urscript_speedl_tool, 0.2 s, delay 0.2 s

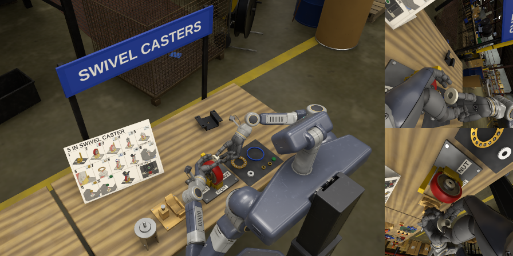R 109 1260 1033, -80 3 -60, 13 98 -12, 14, tips 15 32 124, 24 60 126, 6 61 125, -10 43 56, -22 42 51. L 89 1260 1018, 79 -8 61, 51 -47 -72, 56, tips 15 -11 124, 23 -83 125, 6 -82 125, -10 -41 66, -22 -40 59. Base. Camera 1472, -1 72 70, 100 1 0

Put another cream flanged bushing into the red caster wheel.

speedl(in_tool([0.000, 0.000, 0.000, 0.00, 0.00, 0.00]), a=5) # right
rq_move(255) # right
set_thumb([0.000, 0.000, 0.000]) # right
set_index([0.000, 0.000, 0.000]) # right
set_middle([0.000, 0.000, 0.000]) # right
set_ring([0.000, 0.000, 0.000]) # right
set_little([0.000, 0.000, 0.000]) # right
speedl(in_tool([0.000, 0.000, 0.000, 0.00, 0.00, 0.00]), a=5) # left
rq_move(130) # left
set_thumb([0.000, -0.021, 0.000]) # left
set_index([0.000, 0.026, 0.002]) # left
set_middle([0.000, 0.028, 0.002]) # left
set_ring([0.000, 0.000, 0.000]) # left
set_little([0.000, 0.000, 0.000]) # left
set_base([0.000, 0.000, 0.00])
